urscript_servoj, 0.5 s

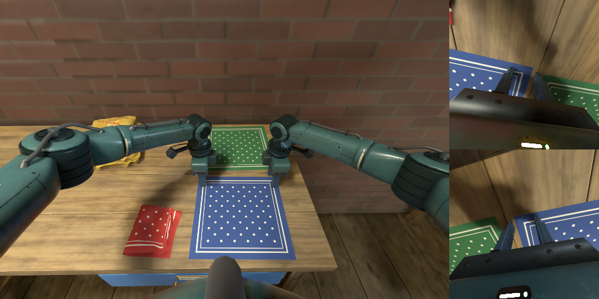R joints 69 24 -84 64 74 -80 -50, 556 -162 833, -1 -1 -100, -100 -1 1, 42. L joints 77 11 -100 56 86 -73 -43, 559 73 833, 0 -1 -100, 100 1 0, 42. Torso joints 428. Base. Head 0 42. Camera 112 0 1363, 74 0 -67, 0 -100 0
servoj([1.2099, 0.4196, -1.4740, 1.1185, 1.2981, -1.3935, -0.8754]) # right
rq_move(157) # right
servoj([1.3446, 0.1942, -1.7427, 0.9824, 1.5053, -1.2656, -0.7446]) # left
rq_move(157) # left
set_torso([0.428])
set_base([0.000, 0.000, 0.0000])
set_head([0.0014, 0.7330])

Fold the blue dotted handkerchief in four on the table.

servoj([1.2021, 0.4252, -1.4749, 1.1292, 1.2946, -1.3893, -0.8609]) # right
rq_move(178) # right
servoj([1.3406, 0.1998, -1.7446, 0.9971, 1.5008, -1.2629, -0.7346]) # left
rq_move(178) # left
set_base([0.000, 0.000, 0.0001])
set_head([0.0014, 0.7358])
